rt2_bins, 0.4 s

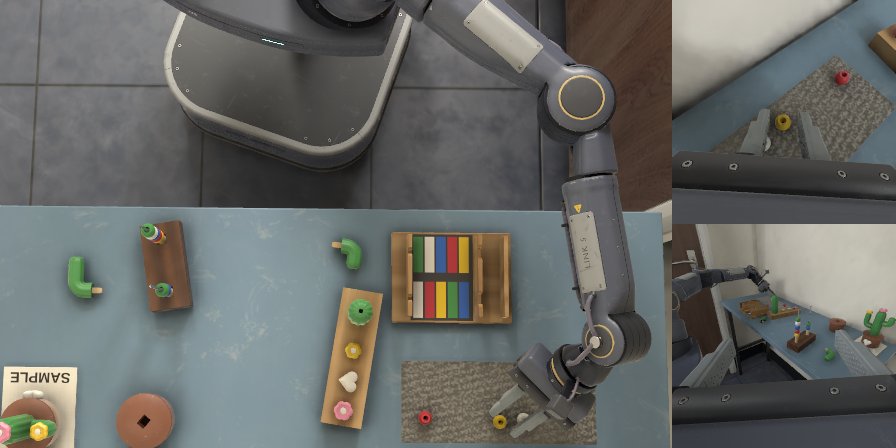R 356 -315 277, 34 93 -11, 94 -33 11, 110. L 613 587 43, 65 -31 -69, -44 -90 0, 31. Base. Camera 604 321 1434, -12 -5 -99, -34 94 0

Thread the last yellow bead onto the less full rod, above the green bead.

0 128 128 128 128 128 128 0 134 125 112 128 128 128 184 128 128 128
